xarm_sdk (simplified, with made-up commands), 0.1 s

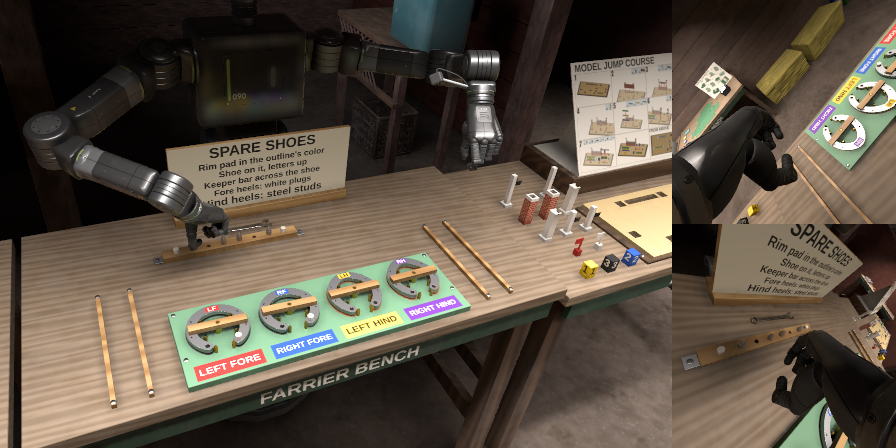R 355 -210 96, 2 0 -100, -61 79 -1, 10, tips 17 29 106, 17 65 108, 7 43 74, -10 40 66, -21 40 59. L 522 363 301, 1 -1 -100, -94 34 -1, 14, tips 18 -26 106, 17 -68 108, 6 -43 74, -10 -40 66, -21 -39 60. Base. Camera 1396 -405 920, -72 37 -59, 40 91 7
right.set_servo_cartesian([354.9, -209.9, 95.5, -179.2, 0.6, -142.6])
right.set_gripper_position(89)
right.move_thumb(17.2, 29.1, 106.0)
right.move_index(17.5, 64.7, 107.8)
right.move_middle(6.6, 43.4, 73.9)
right.move_ring(-9.8, 39.9, 65.7)
right.move_little(-21.1, 39.5, 59.1)
left.set_servo_cartesian([522.2, 363.4, 301.0, -179.6, -0.3, -109.8])
left.set_gripper_position(128)
left.move_thumb(17.5, -26.2, 106.3)
left.move_index(17.4, -67.8, 107.8)
left.move_middle(6.1, -43.3, 73.9)
left.move_ring(-9.6, -40.3, 66.0)
left.move_little(-21.1, -39.2, 59.7)
base.move(0.0, 0.0, 0.0)

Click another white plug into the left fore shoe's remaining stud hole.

right.set_servo_cartesian([300.9, -244.5, 82.1, -179.7, 0.0, -128.5])
right.set_gripper_position(92)
right.move_index(17.2, 65.0, 107.6)
right.move_middle(6.6, 43.5, 74.1)
right.move_ring(-9.9, 39.8, 65.7)
right.move_little(-21.7, 39.5, 58.5)
left.set_servo_cartesian([522.3, 363.4, 301.3, -179.5, -0.3, -109.8])
left.move_thumb(17.5, -25.8, 106.4)
left.move_index(17.3, -67.1, 107.8)
left.move_middle(5.7, -43.4, 73.6)
left.move_ring(-9.7, -40.4, 65.4)
left.move_little(-21.1, -39.2, 59.1)
base.move(0.0, -0.1, 0.0)
